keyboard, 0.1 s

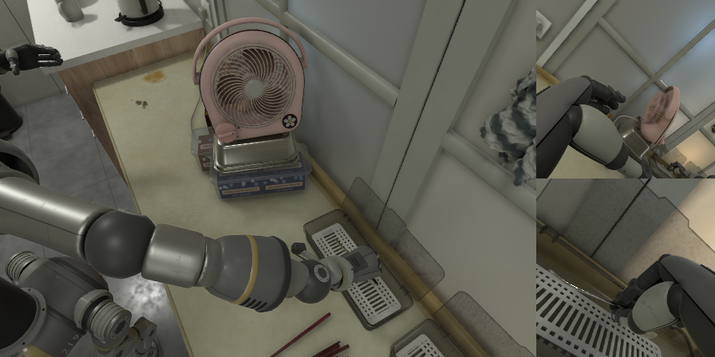R 171 694 318, 29 93 22, 85 -36 39, 0, tips 13 34 104, 20 41 105, 6 43 105, -8 34 53, -18 33 47. L -586 423 735, 77 1 -64, -64 2 -77, 81, tips 13 10 103, 18 -89 104, 3 -89 105, -11 -90 102, -24 -88 86. Camera 745, -4 77 63, 100 5 0

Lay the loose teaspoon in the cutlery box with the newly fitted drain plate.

R> f6
